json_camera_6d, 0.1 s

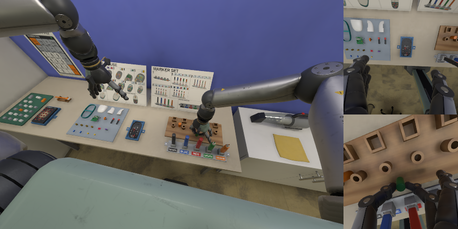R 164 118 725, 1 58 81, 91 34 -25, 15, tips 0 -17 145, 23 80 144, 0 15 146, -23 86 141. L -287 -92 537, 0 58 81, 98 17 -12, 126, tips 0 76 145, 23 -74 147, 0 -74 147, -23 -74 147. Base. Camera 711, 0 -58 -81
{"right": {"position": [0.164, 0.118, 0.725], "rotation": [0.422, -0.739, 0.525, 0.907, 0.338, -0.253], "gripper": 0.015, "thumb": [0.000, -0.017, 0.145], "index": [0.023, 0.080, 0.144], "middle": [0.000, 0.015, 0.146], "ring": [-0.023, 0.086, 0.141]}, "left": {"position": [-0.287, -0.092, 0.537], "rotation": [0.208, -0.795, 0.569, 0.978, 0.171, -0.118], "gripper": 0.126, "thumb": [0.000, 0.076, 0.145], "index": [0.023, -0.074, 0.147], "middle": [0.000, -0.074, 0.147], "ring": [-0.023, -0.074, 0.147]}, "base": [0.000, 0.000, 0.000]}

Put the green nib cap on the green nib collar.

{"right": {"position": [0.163, 0.098, 0.698], "rotation": [0.422, -0.736, 0.529, 0.907, 0.342, -0.248], "gripper": 0.000, "thumb": [0.000, -0.007, 0.141], "index": [0.023, 0.078, 0.145], "middle": [0.000, -0.001, 0.140], "ring": [-0.023, 0.082, 0.144]}, "left": {"position": [-0.287, -0.092, 0.537], "rotation": [0.208, -0.795, 0.569, 0.978, 0.171, -0.118], "gripper": 0.126, "thumb": [0.000, 0.076, 0.145], "index": [0.023, -0.074, 0.147], "middle": [0.000, -0.074, 0.147], "ring": [-0.023, -0.074, 0.147]}, "base": [0.000, 0.000, 0.000]}
